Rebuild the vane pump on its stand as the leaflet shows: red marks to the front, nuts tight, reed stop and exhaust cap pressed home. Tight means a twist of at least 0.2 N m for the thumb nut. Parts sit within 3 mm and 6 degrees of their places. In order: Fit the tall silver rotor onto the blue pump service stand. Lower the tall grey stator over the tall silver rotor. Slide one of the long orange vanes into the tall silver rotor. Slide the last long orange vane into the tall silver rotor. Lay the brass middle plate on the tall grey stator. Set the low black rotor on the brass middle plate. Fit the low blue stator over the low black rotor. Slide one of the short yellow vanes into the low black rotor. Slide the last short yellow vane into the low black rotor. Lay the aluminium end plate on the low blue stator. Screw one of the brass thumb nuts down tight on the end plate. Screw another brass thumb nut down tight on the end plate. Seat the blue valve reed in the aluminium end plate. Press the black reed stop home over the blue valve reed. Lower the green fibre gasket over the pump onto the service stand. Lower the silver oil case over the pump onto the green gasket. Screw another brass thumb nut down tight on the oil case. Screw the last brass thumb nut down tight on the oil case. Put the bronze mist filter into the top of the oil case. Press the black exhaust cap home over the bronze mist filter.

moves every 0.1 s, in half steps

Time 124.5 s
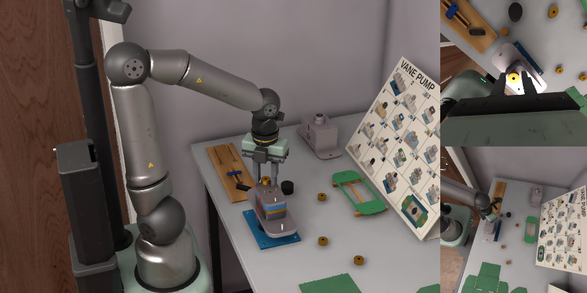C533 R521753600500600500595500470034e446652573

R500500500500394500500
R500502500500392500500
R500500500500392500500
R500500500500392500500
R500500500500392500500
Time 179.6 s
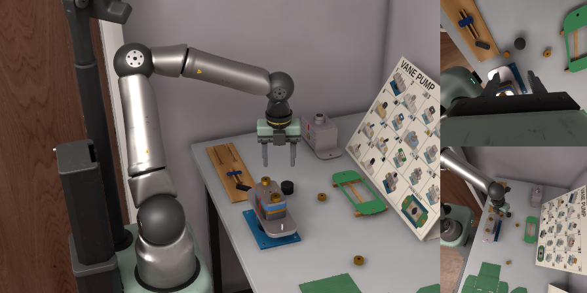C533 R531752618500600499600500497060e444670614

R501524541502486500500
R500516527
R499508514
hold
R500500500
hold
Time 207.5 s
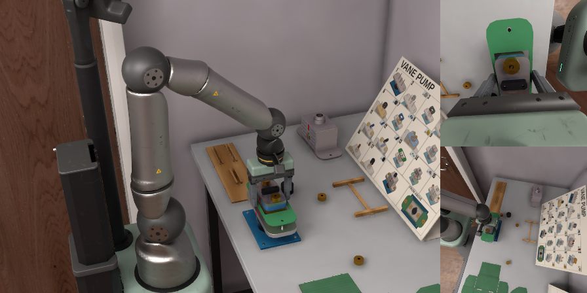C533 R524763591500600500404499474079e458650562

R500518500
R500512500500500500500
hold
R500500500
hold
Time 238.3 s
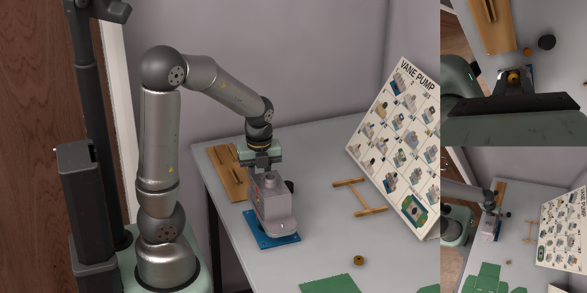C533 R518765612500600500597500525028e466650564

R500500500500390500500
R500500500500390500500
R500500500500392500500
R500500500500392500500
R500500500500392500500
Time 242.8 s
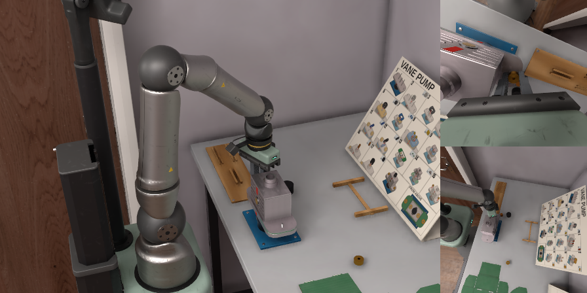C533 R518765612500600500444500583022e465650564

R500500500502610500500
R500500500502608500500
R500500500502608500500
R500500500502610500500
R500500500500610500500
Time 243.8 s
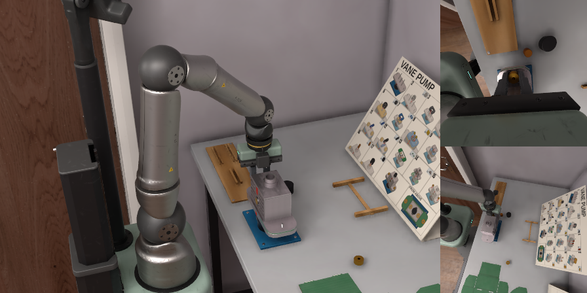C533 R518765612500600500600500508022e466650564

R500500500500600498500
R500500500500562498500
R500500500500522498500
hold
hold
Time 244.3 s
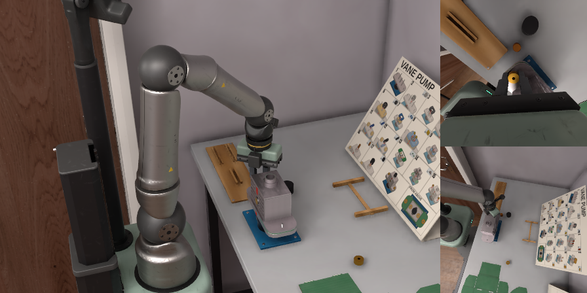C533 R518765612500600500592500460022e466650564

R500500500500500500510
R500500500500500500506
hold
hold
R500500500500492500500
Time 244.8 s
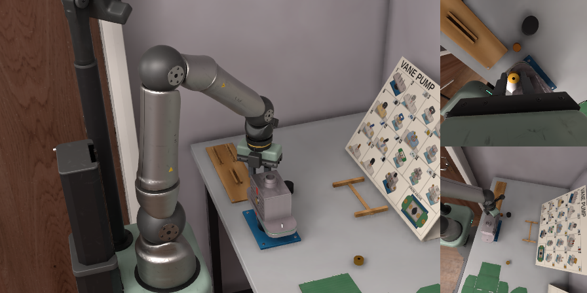C533 R518765612500600500592500460028e466650564

R500500500500452500500
R500500500500412500500
R500500500500396500500
R500500500500392500500
R500500500500390500500
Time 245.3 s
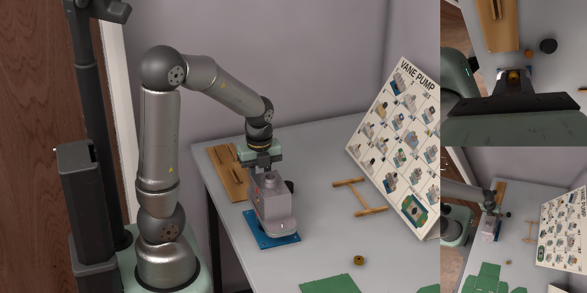C533 R518765612500600500594500535028e466650564

R500500500500392500500
R500500500500392500500
R500500500500392500500
R500500500500392500500
R500500500500390500500
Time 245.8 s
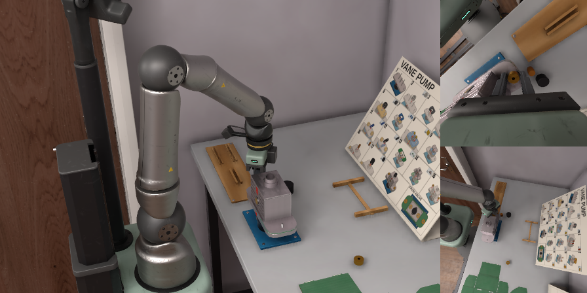C533 R518765612500600500517500598028e465650564

R500500500500390500500
R500500500500392500500
R500500500500392500500
R500500500500392500500
R500500500500392500500
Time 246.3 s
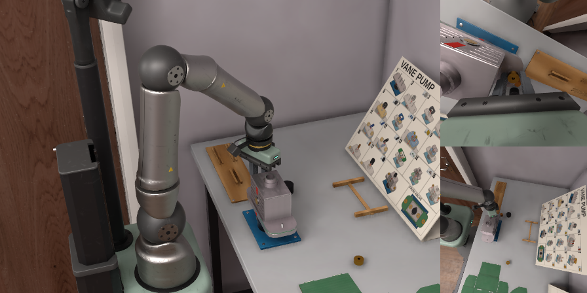C533 R518765612500600500423500564028e466650564

R500500500498392498500
R500498500498392498500
R500498500500392500500
R500500500500390500500
R500500500500392500500
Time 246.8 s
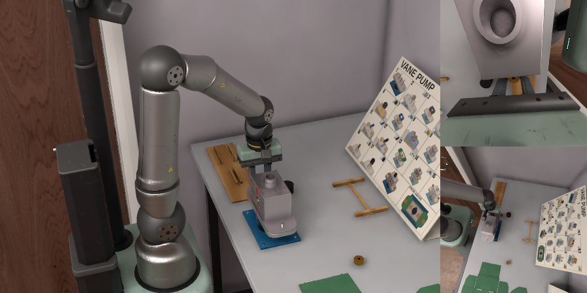C533 R518765612500600500406500466028e465650564

R500500500500392500500
R500500500500390500500
R500500500500390500500
R500500500500392500500
R500500500500392500500
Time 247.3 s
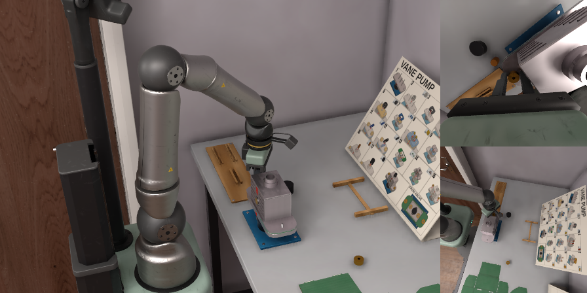C533 R518764612500600500482500402028e465650564

R500500500500400498500
R500500500500438498500
R500500500500478500500
hold
hold
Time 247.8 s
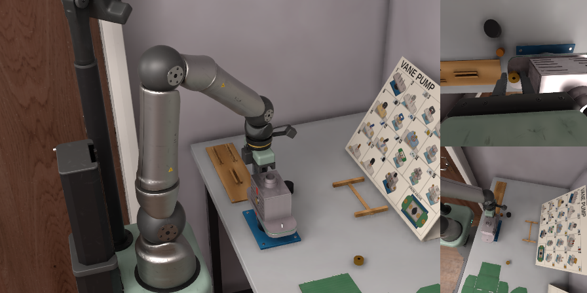C533 R518764613500600500531500405028e465650564

R500500500500502500472
hold
R500500500
hold
R500500500500508500500
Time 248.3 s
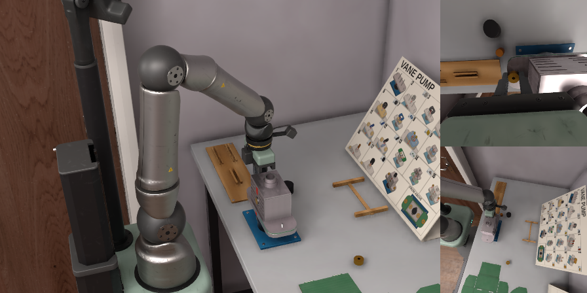C533 R518764612500600500530500405022e465650564

R500500500500546500500
R500500500500586500500
R500500500500604500500
R500500500500608500500
R500500500500610500500
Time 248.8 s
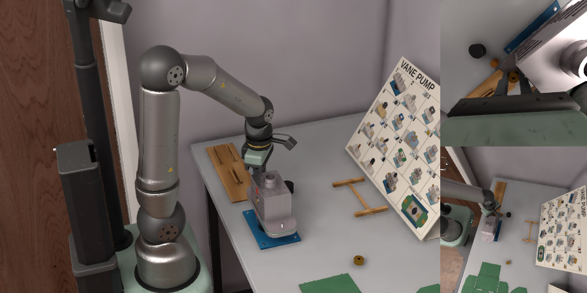C533 R518765612500600500456500410022e465650564

R500500500500610500500
R500500500500608500500
R500500500500608500500
R500500500500608500500
R500500500500608500500
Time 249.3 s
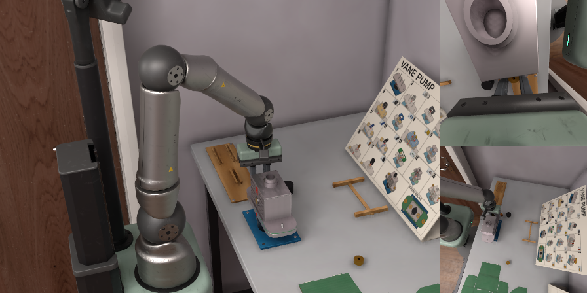C533 R518765612500600500400500493022e465650564

R500500500500610500500
R500500500502608500500
R500500500502608500500
R500500500500610500500
R500500500500610500500
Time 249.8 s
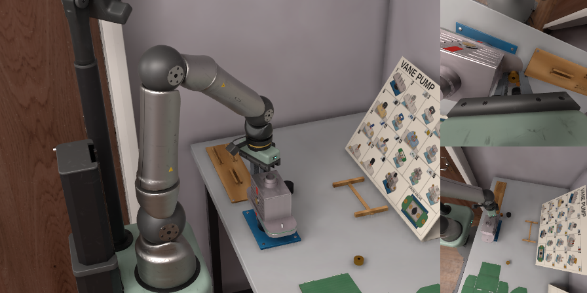C533 R518765612500600500444500583022e465650564

R500500500500608500500
R500500500500608500500
R500500500500608500500
R500500500500608500500
R500500500500608500500
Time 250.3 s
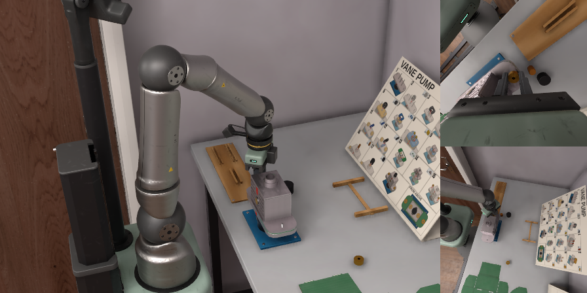C533 R518765612500600500543500590022e466650564

R500500500500610498500
R500500500500610498500
R500500500500608500500
R500500500500608500500
R500500500500610498500
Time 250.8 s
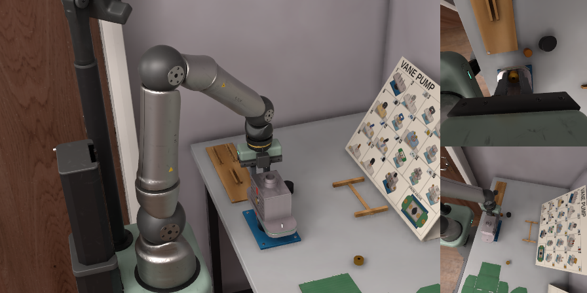C533 R518765612500600500600500509022e466650564

R500500500500602498500
R500500500500562498500
hold
R500500500500502500500
hold
hold
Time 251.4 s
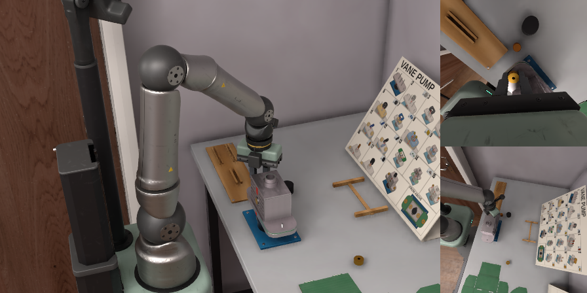C533 R518765612500600500592500461022e465650564

R500500500500500500510
R500500500500500500506
hold
hold
R500500500500492500500
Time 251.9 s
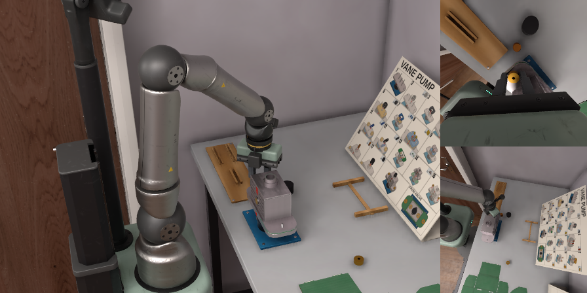C533 R518765612500600500592500461028e465650564

R500500500500454500500
R500500500500414500500
R500500500500396500500
R500500500500392500500
R500500500500390500500
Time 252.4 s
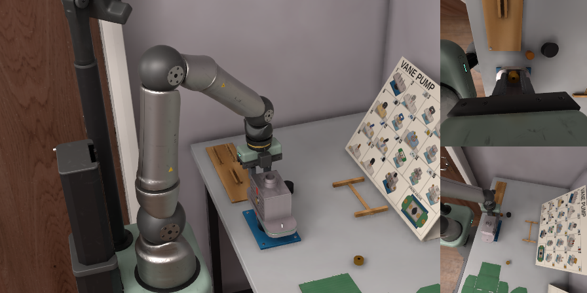C533 R518765612500600500589500545028e465650564

R500500500500390500500
R500500500500392500500
R500500500500392500500
R500500500500392500500
R500500500500392500500
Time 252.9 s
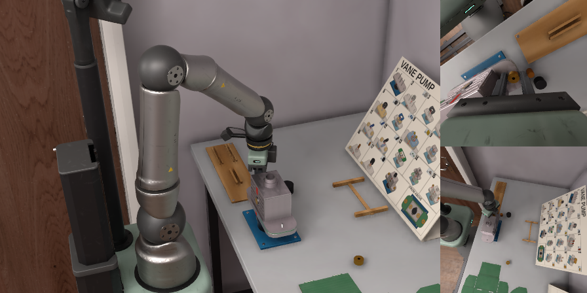C533 R518765612500600500507500600028e465650564

R500500500500392500500
R500500500500392500500
R500500500500390500500
R500500500498390500500
R500500500498392500500
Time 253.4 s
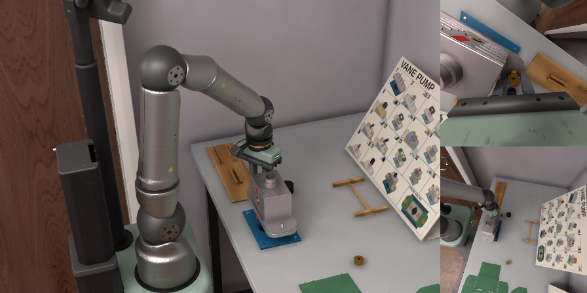C533 R518765612500600500417500556028e466650564

R500498500500392500500
R500498500500392500500
R500500500500392500500
R500500500500390500500
R500500500500390500500
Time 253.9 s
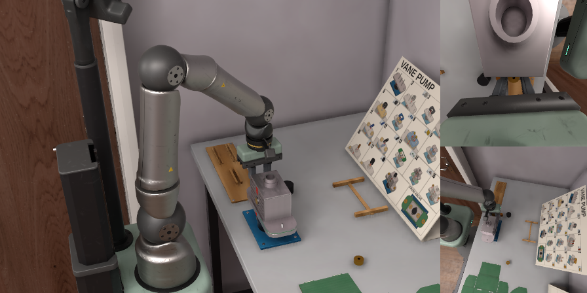C533 R518764612500600500410500456028e465650564

R500500500500392500500
R500500500500392500500
R500500500500392500500
R500500500500392498500
R500500500500392498500
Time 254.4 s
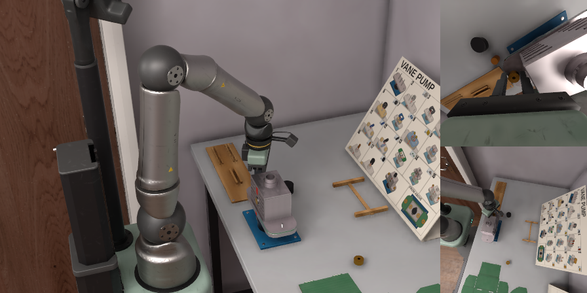C533 R518765612500600500492500400028e465650564

R500500500500400500500
R500500500500438500500
R500500500500478500500
hold
hold
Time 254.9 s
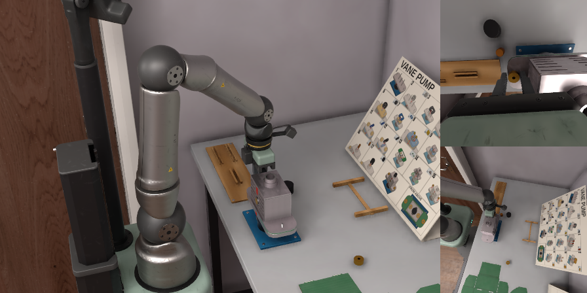C533 R518765612500600500530500405028e465650564

R500500500500500500472
hold
hold
hold
R500500500500508500500
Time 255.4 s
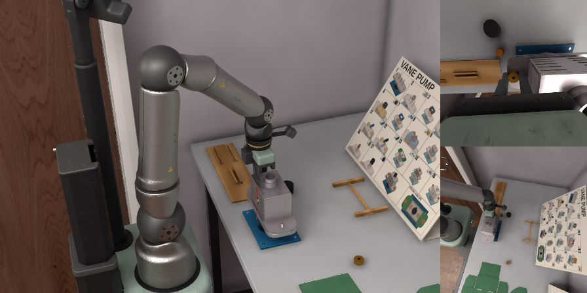C533 R518764612500600500529500404022e465650564

R500500500500546500500
R500500500500588500500
R500500500500606500500
R500500500500608500500
R500500500500608500500
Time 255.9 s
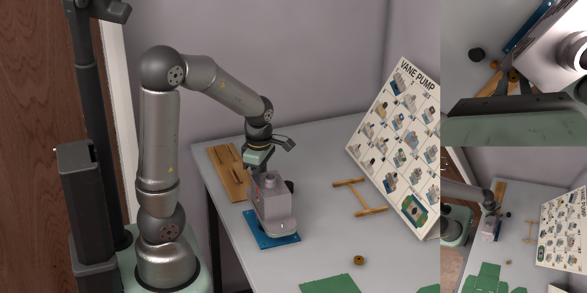C533 R518765612500600500447500415022e465650564

R500500500500610500500
R500500500502610500500
R500500500502608500500
R500500500500608500500
R500500500500610500500
